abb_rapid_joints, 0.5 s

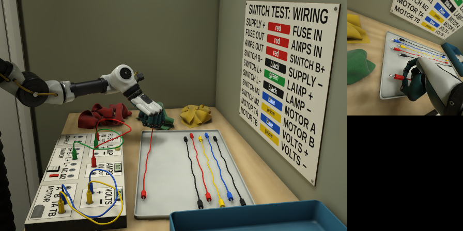R joints 42 -8 51 -38 -70 68, 648 -227 41, 7 5 -100, 56 -83 0, 0, tips 17 37 106, 22 52 108, 6 45 63, -10 42 57, -22 41 52. Torso joints 348. Base. Camera 45 -1314 503, 51 80 -31, 84 -54 0
MoveAbsJ [42.3,-8.1,50.5,-38.0,-70.1,67.9], vmax, fine, tool0;
g_MoveTo 0.0;
Set_thumb [16.7,37.1,105.9];
Set_index [21.9,51.5,107.6];
Set_middle [6.5,44.7,63.0];
Set_ring [-10.1,41.5,56.7];
Set_little [-21.6,41.1,51.5];
Set_torso [347.6];
Set_base [0.0,0.0,0.0];

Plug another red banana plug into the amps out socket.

MoveAbsJ [43.6,-8.2,51.5,-38.3,-72.2,64.6], vmax, fine, tool0;
Set_thumb [18.3,42.5,103.1];
Set_index [20.2,46.6,104.7];
Set_middle [6.5,44.8,63.9];
Set_ring [-10.1,42.6,56.8];
Set_little [-21.9,41.0,51.8];
Set_base [0.1,0.0,0.0];
